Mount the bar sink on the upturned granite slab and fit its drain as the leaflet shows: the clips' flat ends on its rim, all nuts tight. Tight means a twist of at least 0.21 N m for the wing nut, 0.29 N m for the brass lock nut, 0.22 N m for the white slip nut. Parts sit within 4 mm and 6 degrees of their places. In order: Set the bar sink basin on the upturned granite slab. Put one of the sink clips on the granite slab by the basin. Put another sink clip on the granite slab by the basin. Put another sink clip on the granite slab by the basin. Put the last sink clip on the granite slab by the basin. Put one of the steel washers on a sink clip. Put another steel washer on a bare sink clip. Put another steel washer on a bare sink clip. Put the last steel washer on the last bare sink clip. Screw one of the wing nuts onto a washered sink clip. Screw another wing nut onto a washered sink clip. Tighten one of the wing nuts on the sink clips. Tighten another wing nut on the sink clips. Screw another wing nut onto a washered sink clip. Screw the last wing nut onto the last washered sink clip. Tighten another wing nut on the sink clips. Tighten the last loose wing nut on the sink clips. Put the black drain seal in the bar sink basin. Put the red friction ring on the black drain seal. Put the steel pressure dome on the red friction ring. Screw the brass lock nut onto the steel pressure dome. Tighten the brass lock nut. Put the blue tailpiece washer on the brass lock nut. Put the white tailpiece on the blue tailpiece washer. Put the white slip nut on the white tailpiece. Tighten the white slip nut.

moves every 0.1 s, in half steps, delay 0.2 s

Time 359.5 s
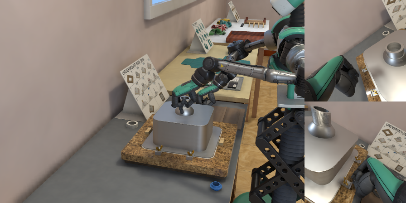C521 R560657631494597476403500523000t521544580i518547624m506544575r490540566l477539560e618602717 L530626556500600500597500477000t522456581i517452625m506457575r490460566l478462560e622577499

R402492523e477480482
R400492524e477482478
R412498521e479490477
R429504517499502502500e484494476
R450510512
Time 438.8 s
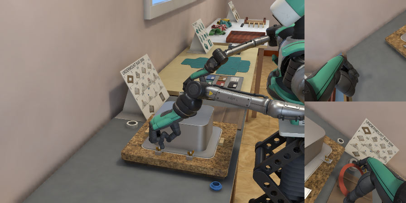C521 R555641655499600502408499539096t515484622i521604625m504608625r488601622l472600605e652575682 L509626486500600500598500478000t522456581i517452625m506457575r490460566l478462560e602577431

R470436404e420474496
R470436404500496500500
R470436404
R470436404498496499500
R469446406498496499500
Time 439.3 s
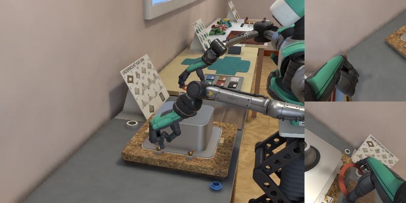C521 R547625631499600501407499536096t515484622i521604625m504608625r488601622l472600605e632569679 L509626486500600500598500478000t522456581i517452625m506457575r490460566l478462560e602578431

R471458406500496500500e411472460
R470480404500496500500e411476453
R470498404500496500500e413486448
R473520416e425498450
R479528433500498500500e442504457
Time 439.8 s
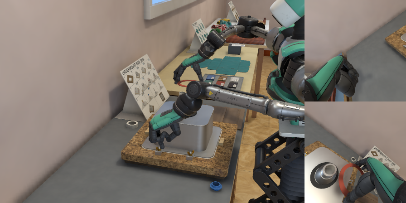C521 R540615607499600500406499533096t515484622i521604625m504608625r488601622l472600605e609563669 L509625486500600500598500478000t522456581i517452625m506457575r490460566l478462560e602577431

R484530455501498503500
R491526468503498503500
R495516485503498503500
hold
R500500500
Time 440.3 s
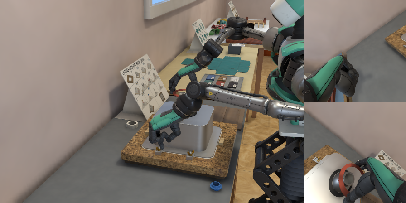C521 R535622594499600502405498532096t515484622i521604625m504608625r488601622l472600605e599564661 L509626486500600500598500478000t522456581i517452625m506457575r490460566l478462560e602577431

hold
hold
R501514498
R499530497
R500542496
R499542497
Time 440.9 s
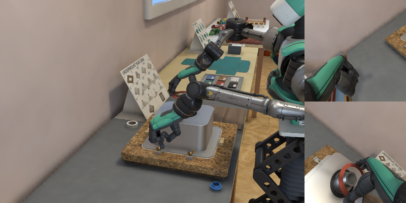C521 R535625593498600502405498531096t515484622i521604625m504608625r488601622l472600605e598566661 L509626486500600500598500478000t522456581i517452625m506457575r490460566l478462560e602577431

R499538497
R500536500
R500532500e495508496
R500528500
R500520500
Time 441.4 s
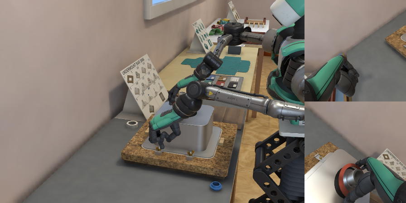C521 R535635593499600502405498531096t515484622i521604625m504608625r488601622l472600605e597570660 L509626486500600500598500478000t522456581i517452625m506457575r490460566l478462560e602577431

R500518500
R500514500
R500510500t500502501i500499500
R502506501t500501500i500499500
Rt500499500i500501500r500501500
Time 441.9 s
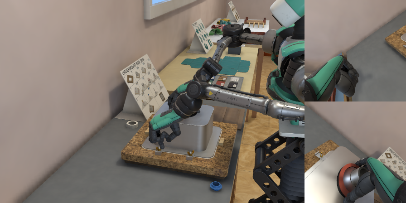C521 R535639593498600502405498531096t515483621i521603625m504608625r488601622l472600605e597572659 L509626486500600500598500478000t522456581i517452625m506457575r490460566l478462560e602577431

Ri500503499m500502499r500502500l500502499
Rt500499499i500504498m500503498r500503500l500503498
Rt500497498i500505498m500503498r500503500l500503498
Rt500496498i500512495m500504498r500506499l500505497
Rt500499499i500514493m500502499r500509497l500505497
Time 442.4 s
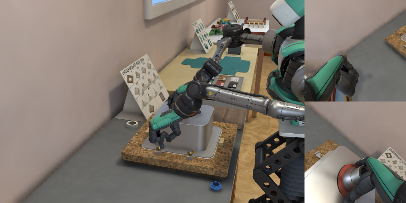C521 R535639593498600502405498531096t515480620i521603625m504610623r488604622l472602603e597572659 L509626486500600500598500478000t522456581i517452625m506457575r490460566l478462560e602577431

Ri500508496r500507497l500505497
Rt500501500i500502498l500504498
Rt500501501
Rt500501500i501503498l500501499
Rt500501500l500502499
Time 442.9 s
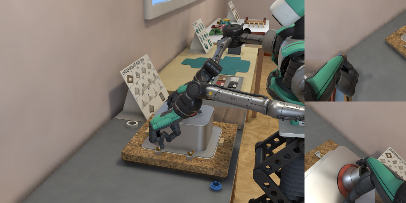C521 R535639593498600502405498531096t515480620i520609623m504612622r487612619l472609599e597572659 L509626486500600500598500478000t522456581i517452625m506457575r490460566l478462560e602577431

hold
hold
R500496500
R500492500
R500486500
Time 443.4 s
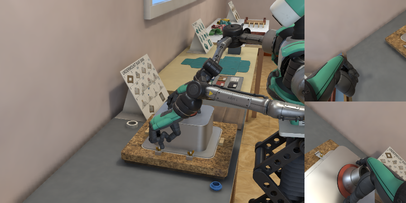C521 R535639593498600502405498531096t515481620i521609623m504612622r487612619l472610598e597572659 L509626486500600500598500478000t522456581i517452625m506457575r490460566l478462560e602577431

R500482500
R500472500
R500464500
R500448500
R500438500e504468500
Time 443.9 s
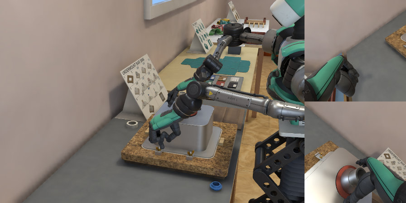C521 R535634593498600502405498531096t515481620i521609623m504612622r487612619l472610598e597570660 L509626486500600500598500478000t522456581i517452625m506457575r490460566l478462560e602577431

R502436501e507466503
R502448501e503472497
R503470499
hold
R500498500
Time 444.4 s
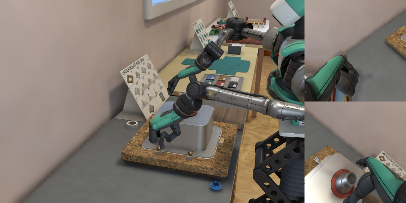C521 R535621593498600502405497531096t515481620i521609623m504612622r487612619l472610598e598564660 L509626486500600500598500478000t522456581i517452625m506457575r490460566l478462560e602577431

hold
hold
R498490521500504500500t500506503i500496502m500495503r500494503l500496503
R495482545500508500500
R492480568500512500500t500506503m500495503r500495502l500494504
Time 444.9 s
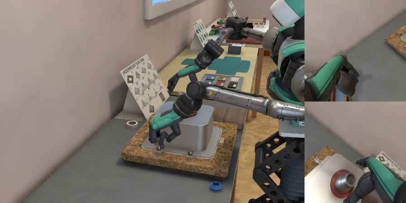C521 R535620594498600502405498532096t515482620i521608623m504611623r487611619l472609599e599563661 L509626486500600500598500478000t522456581i517452625m506457575r490460566l478462560e602577431

R489488580500512500500t500505501i500496501m500499500
R489506592500514500500t500516503i500491502m500496500r500499500
R487526602500516500500t500501500i500501500m500498500e552512538
R486542609498518499500
R486546611498520499500
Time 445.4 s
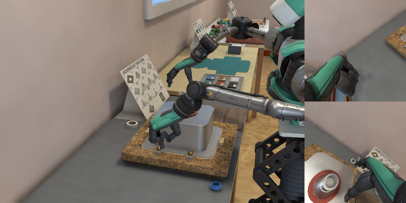C521 R532620614499600502409498542092t515495624i521600626m504605625r488606621l472604603e610565670 L509626486500600500598500478000t522456581i517452625m506457575r490460566l478462560e603577431

R486552609500518500500
R485554606500518500500t500499500
R486564600499516502500e527522513
R487572596499516502500e522520511
R489576592499516502500
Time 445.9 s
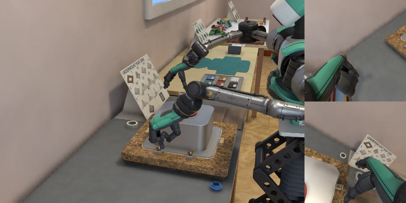C521 R529633641500600501417499556096t515489623i521605625m504605625r488606621l472604603e620571675 L509626486500600500598500478000t522456581i517452625m506457575r490460566l478462560e602577431

R489578592500516500500
R487576592500514500500
R488578590500514500500
R488578590499516502500
R488574588499516502500e484524491
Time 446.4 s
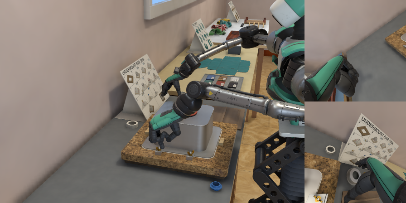C521 R526653664500600500425500566096t515489623i521605625m504605625r488606621l472604603e621578676 L509626486500600500598500478000t522456581i517452625m506457575r490460566l478462560e602577431

R489568582499514502500e483522489
R489560569501512503500e481522488
R492546551501508503500
R495532535502506501500
R496514516
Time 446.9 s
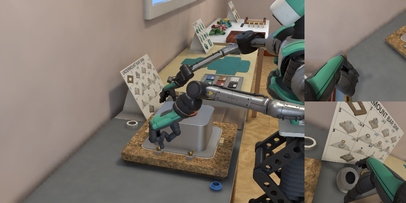C521 R524670683500600500433500574096t515489623i521605625m504605625r488606621l472604603e618584674 L509626486500600500598500478000t522456581i517452625m506457575r490460566l478462560e602577431

hold
hold
hold
R500500500
hold
R498508499
